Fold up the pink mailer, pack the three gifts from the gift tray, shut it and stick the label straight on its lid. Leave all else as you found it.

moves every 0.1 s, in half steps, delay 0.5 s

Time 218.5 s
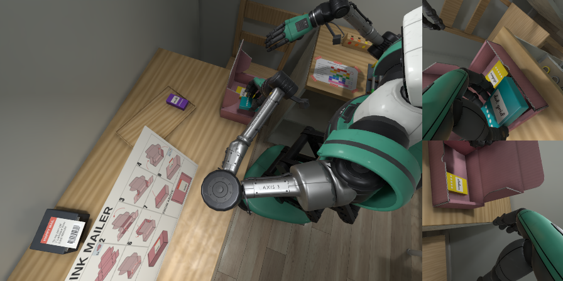C568 R576649418479590539410498457096t515487623i521605624m504607625r487607621l472604603e680642410 L544660353461592493471481406053t515488624i521420626m504420625r487429621l472425610e510621264

hold
hold
hold
hold
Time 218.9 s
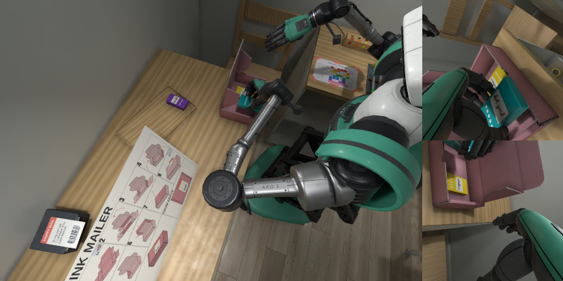C568 R576649418479590539410498457096t515487623i521605624m504607625r487607621l472604603e680642410 L544666357457590501467486407053t515488624i521420626m504420625r487429621l472425610e512625264

hold
L481510512
L464524522
L465542522
L476556516
L486562508e505516496
L493558503
L496546500
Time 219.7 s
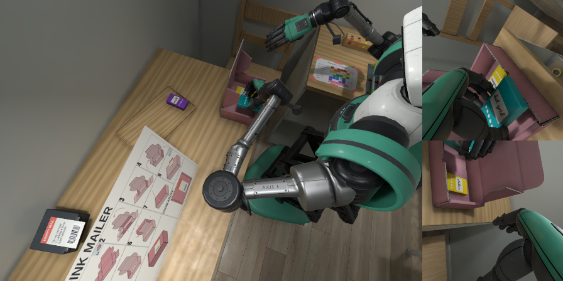C568 R576649418479590539410498457096t515487623i521605624m504607625r487607621l472604603e680642410 L542666358458591501467486407053t515488624i521420626m504420625r487429621l472425610e512625263

L500532500
L502514499
L502506499
hold
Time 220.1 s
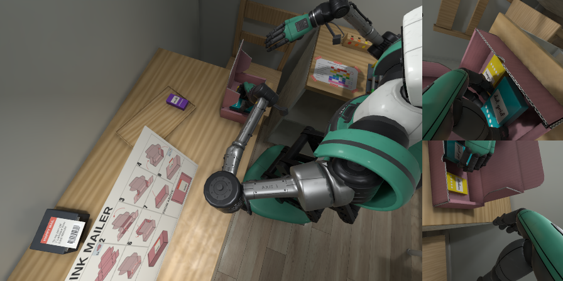C568 R576649418479590539410498457096t515487623i521605624m504607625r487607621l472604603e680642410 L537678362458591501467486407053t515488624i521420626m504420625r487429621l472425610e513628263

hold
L499504498t500485499i500508500m501505499
Lt500495500i500503500m500502500
L499502498t500501500i500499500m500499500r500499500l500499500
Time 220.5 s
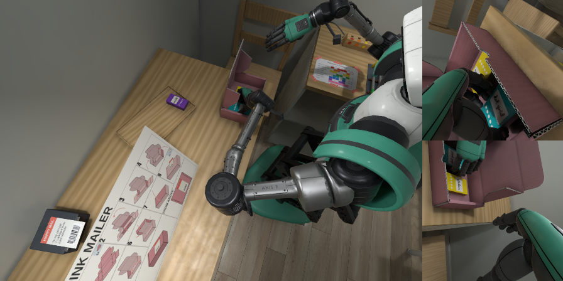C568 R576649418479590539410498457096t515487623i521605624m504607625r487607621l472604603e680642410 L536684362457590502467486406053t515489624i520421625m504421625r487429621l472425610e514631263

Lt500501500m500498500r500498500l500498500
L497500499t500501500i500498500m500498500r500497500l500497500
L500496500t500501500i500497500m500497500r500497500l500497500
L503480501t500504500i501493500m500494500r500493500l500493500
L509460501t500507500i501488500m500490500r500484501l500485498
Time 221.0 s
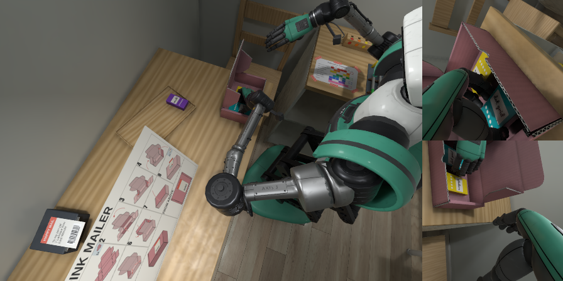C568 R576649418479590539410498457096t515487623i521605624m504607625r487607621l472604603e680642410 L536684362458591502467487406054t515490624i520421626m504421625r487429621l472425610e514631262

L526440494t500505500i501492500m500492500r500485500
L541426484
L545408478r500496500
L538396475497502499500e485456512
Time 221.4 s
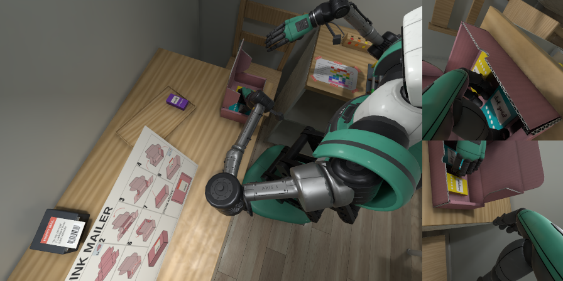C568 R576649418479590539410498457096t515487623i521605624m504607625r487607621l472604603e680642410 L536684362458591501467486407058t515492624i520419625m504419626r487426621l472422610e514631263

L519388476496506495500
L500384477493510494500
L491382478493510494500
L490380478494510496500
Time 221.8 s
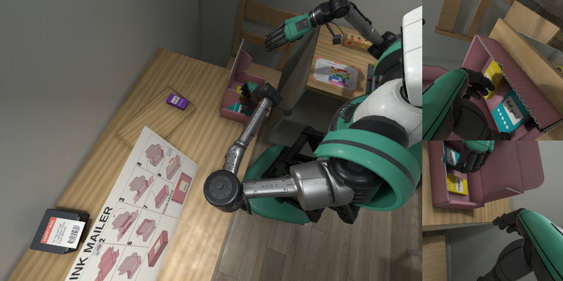C568 R576649418479590539410498457096t515487623i521605624m504607625r487607621l472604603e680642410 L541673361457591502467486407073t515497624i521409625m504409626r487410621l472408608e512628264

L486380480494508496500
L476384481495506493500
L446404486499496492500
L413430490501486491500
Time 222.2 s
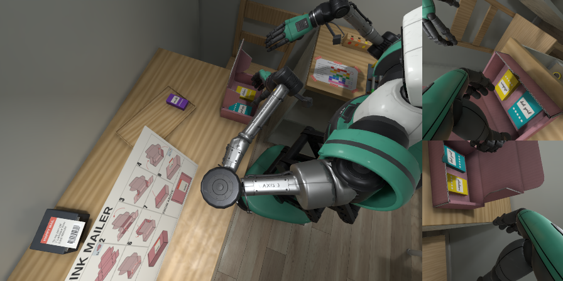C568 R576649418479590539410498457096t515487623i521605624m504607625r487607621l472604603e680642410 L546650356460591502463485408073t515498624i521409625m504409626r487409622l472407608e510618265

L389460495503478490500e504488466
L380484501505472492500e505494464
L378504506506474493500e505506473
L383518508506478493500
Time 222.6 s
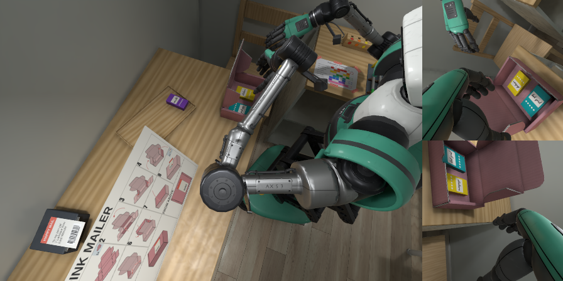C568 R576649418479590539410498457096t515487623i521605624m504607625r487607621l472604603e680642410 L543625351463593501457484411073t515498624i521409625m504409626r487409622l472407608e509608265

L394544515507488495500
L408568522509498496500
L420586526509506496500
L429594527508510499500
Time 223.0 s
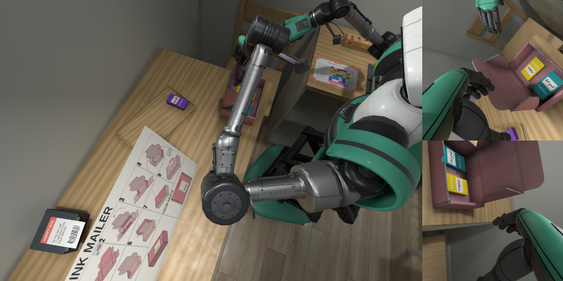C568 R576649418479590539410498457096t515487623i521605624m504607625r487607621l472604603e680642410 L522615350470595498469488406073t515498624i521409625m504409626r487409622l472407608e509605259

L432596530508512499500
L434598529508514499500
L434598529508514499500
L434598529507512497500e503532535
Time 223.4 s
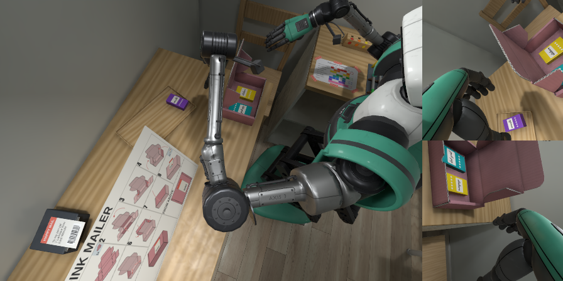C568 R576649418479590539410498457096t515487623i521605624m504607625r487607621l472604603e680643410 L499623354475597500477494403073t515498624i521409625m504409626r487409622l472407608e510610256

L436596529507512497500
L438590528508512499500
L451574523508510499500
L464552518506506500500
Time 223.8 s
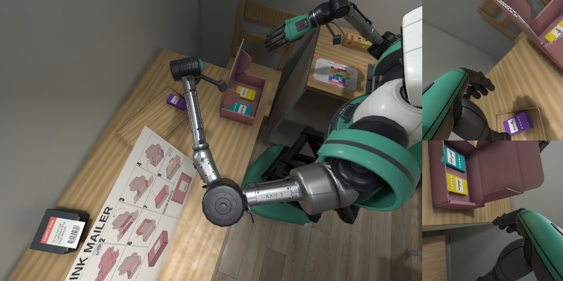C568 R576649418479590539410498457096t515487623i521605624m504607625r487607621l472604603e680642410 L484643360477597508469500405073t515498624i521409625m504409626r487409622l472407608e510618258

L482528509503504501500
L495510504
hold
hold
